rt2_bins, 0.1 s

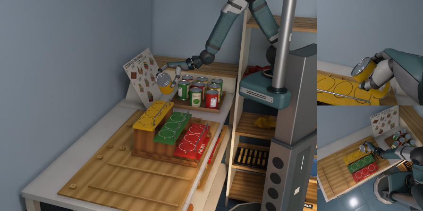R 399 434 307, 7 64 -77, 90 29 32, 66, tips 14 6 125, 21 87 125, 4 87 125. Base. Camera -896 1641 969, 68 -61 -41, -67 -75 1

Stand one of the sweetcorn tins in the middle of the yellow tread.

0 127 133 130 139 134 126 120 128 128 128 128 128 128 128 128 128 128 128 128
